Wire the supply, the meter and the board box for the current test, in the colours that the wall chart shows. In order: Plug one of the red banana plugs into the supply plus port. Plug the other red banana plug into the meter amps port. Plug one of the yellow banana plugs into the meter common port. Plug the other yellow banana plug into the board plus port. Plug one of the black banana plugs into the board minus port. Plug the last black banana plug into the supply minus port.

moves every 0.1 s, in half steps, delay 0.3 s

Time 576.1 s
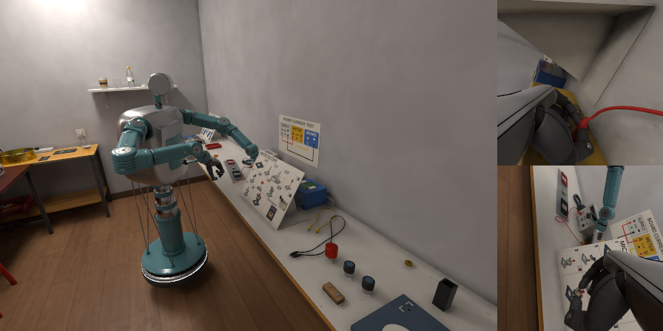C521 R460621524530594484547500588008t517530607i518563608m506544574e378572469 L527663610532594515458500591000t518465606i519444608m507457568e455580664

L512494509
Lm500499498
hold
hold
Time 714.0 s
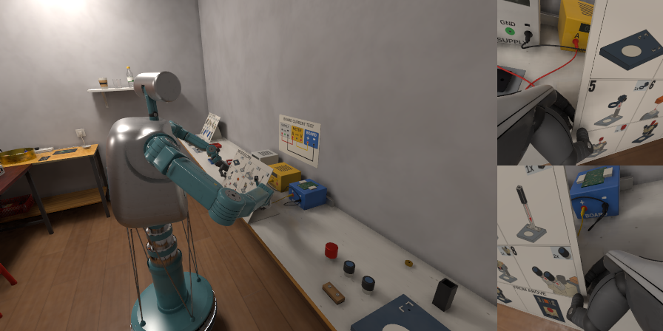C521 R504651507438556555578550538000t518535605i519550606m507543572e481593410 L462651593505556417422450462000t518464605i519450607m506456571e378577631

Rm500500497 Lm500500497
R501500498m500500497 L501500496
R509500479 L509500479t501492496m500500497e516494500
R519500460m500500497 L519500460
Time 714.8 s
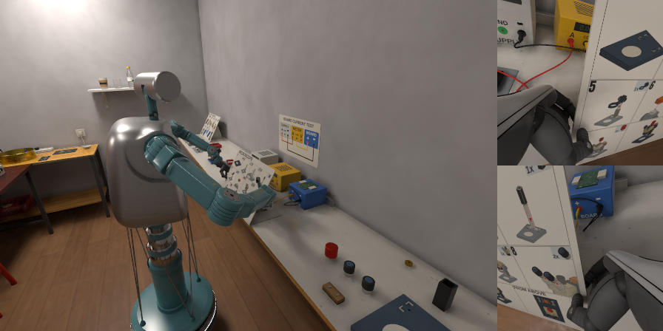C521 R506651502438556555578550538000t518536606i519550607m507544565e480592408 L465651588505556417422450462000t518464606i520451607m506456564e381576631

R537502446 L537500446
R543502457 L543500457e556496487
R550502476 L550500476
R554502493e521504530 L554500495
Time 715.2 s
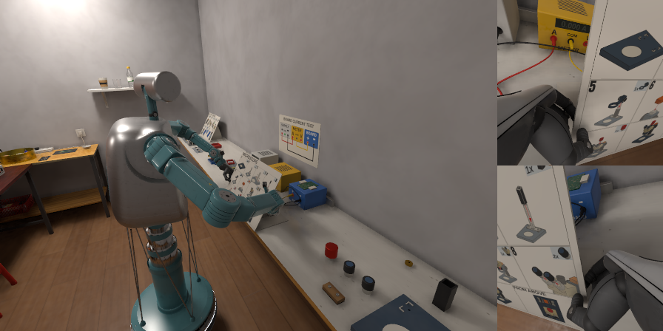C521 R512651491438556555578550538000t518536606i519550607m506544563e477590403 L470651577505556417422450462000t518464606i520451607m506455562e390576629

R552500510 L554500510
R550500519 L550500519
R546500520 L544500520
R540500519 L539500517
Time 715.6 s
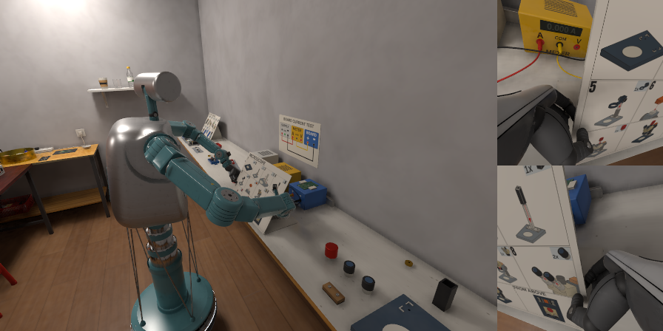C521 R522651485438556555578550538000t518535606i519550607m506545563e479590405 L480651571505556417422450462000t518464606i520451607m506455562e401577626

R523500511 L523500511
R509500504
L500500500
hold
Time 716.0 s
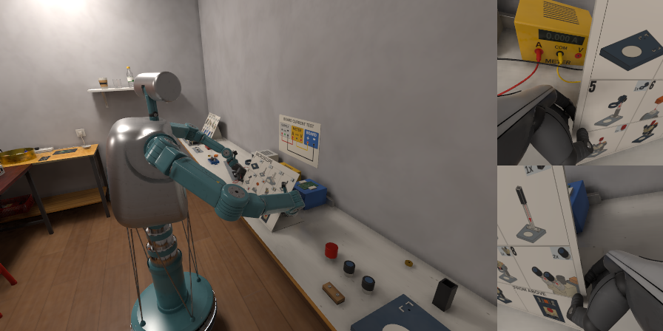C521 R532651489438556555578550538000t518535606i519550607m506545563e484592415 L491651575504556417422450462000t518464606i520451607m506455562e406581623

hold
Rt500504498i501496498 Lt500496498i500504497
Rt501500500i500499500 Lt500499500i500501500
Rt500499500i500501500 Lt500501500i500499500
Rt500498500i500502500 Lt500502500i500498501
Rt500497500i500503500 Lt500503500i500498500
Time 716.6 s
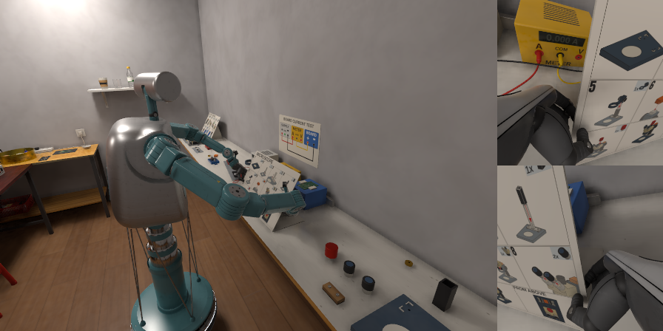C521 R532651489438556555578550538000t518535606i520550607m506545563e485593416 L491651575505556417422450462000t518464606i520450607m506455562e406581623

Rt500497500i499503500 Li500497500
Rt499492500i498512500m500499504 Lt499508500i499488500m500501504
Rt499492501i498513500 Lt499508501i498486500m500501506
Rt499496500m500499507 Lt500505501m500499507
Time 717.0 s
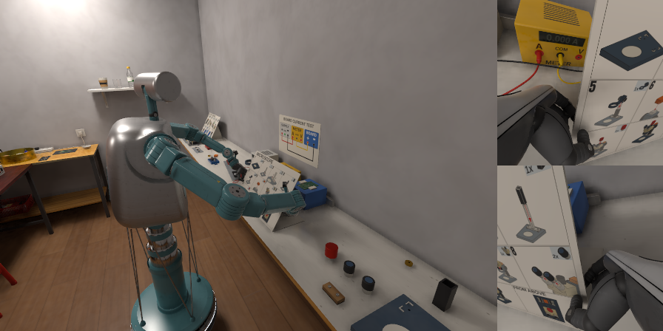C521 R532651489438556555578550538001t518533606i520552607m506545563e485593416 L491651575505556417422450462000t518467606i520448608m506455562e406581623

Rt500501500m500500506 Lt501500500m500500506
Rt500503500m500500506 Lt501497500m500500505
Lm500501504
hold
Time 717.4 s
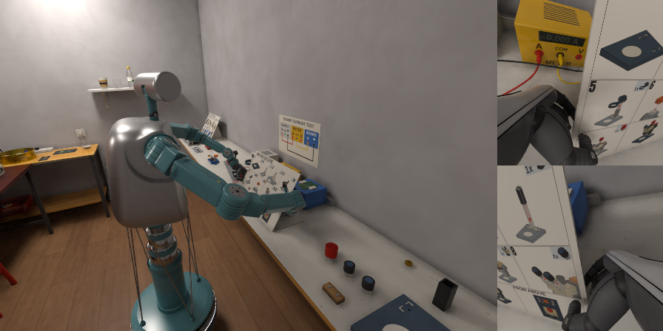C521 R532651489438556555578550538014t517525607i518564607m506543568e485593416 L491651575505556417422450462014t517475607i518436608m506456568e406581623

Rm500500501
Lm500500501
R501500498t500497500i500503501 L500498502t499503500i499497500
R512490489t499491500i499509500 L499490515t499509500i499492500
R522480480t498489501i499511500 L499480531t498510501i499490500
R529472475 L498472542t498509501i499492500
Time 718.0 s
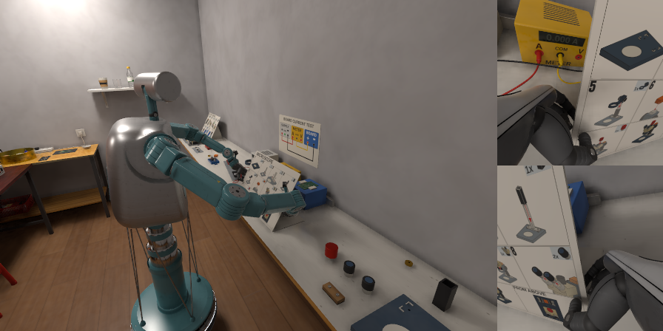C521 R532651489438556555578550538011t517528607i517566607m506543574e485593416 L491651575505556417422450462011t518472607i518434608m506456574e406581623

R532468470t499496500 L494468545t499504500
R534462461 L489462550
R532456453 L484456555
R531452448 L479452558e467472518
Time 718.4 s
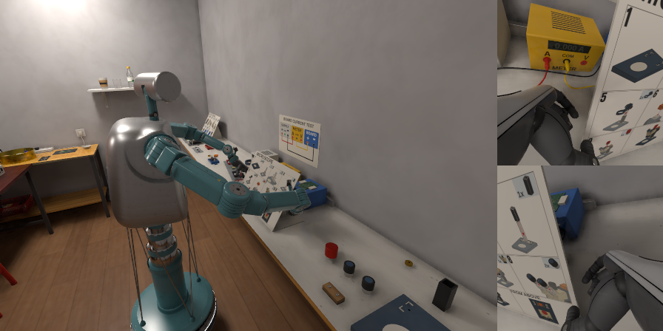C521 R536648486438556555578550538026t516518607i516576608m506543574e486591416 L491648580505556417422450462026t516481608i517424608m506456574e404580624

R528452446 L476450557
R524458453 L479458548
R518468465 L484470537
R510482481 L492484520
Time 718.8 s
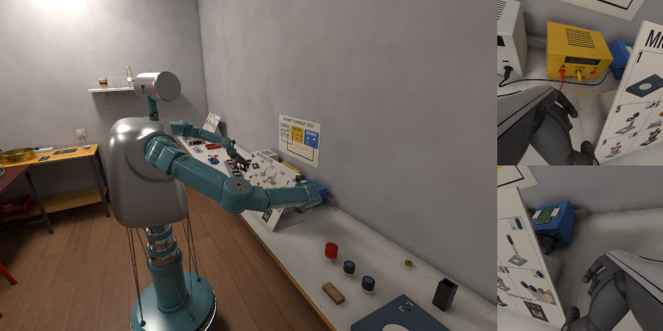C521 R544638475438556555578550538028t516517607i516577608m506543574e488587416 L487638593505556417422450462028t516483607i516423608m506456574e397576627

hold
hold
L500500500
hold
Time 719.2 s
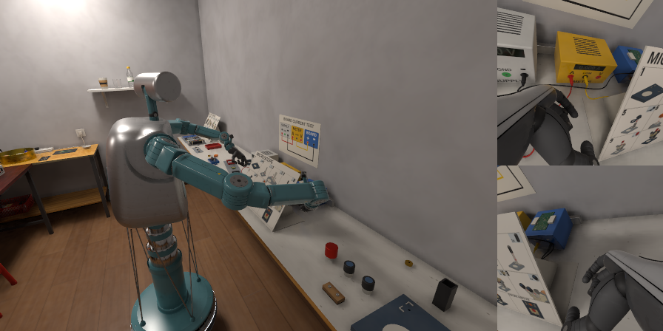C521 R547632469438556555578550538028t516517607i516577608m506543574e489583416 L484632600505556417422450462028t516483607i516423608m506456574e393573629

hold
hold
hold
hold
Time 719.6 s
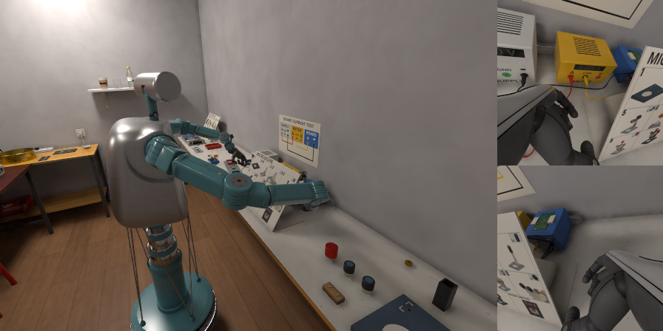C521 R547632469438556555578550538028t516517607i516577608m506543574e489583416 L484632600505556417422450462028t516483607i516423608m506456574e393573629

hold
hold
hold
hold
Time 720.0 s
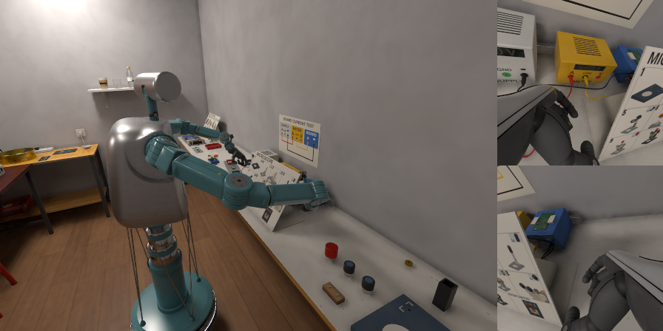C521 R547632469438556555578550538028t516517607i516577608m506543574e489583416 L484632600505556417422450462028t516483607i516423608m506456574e393573629

done
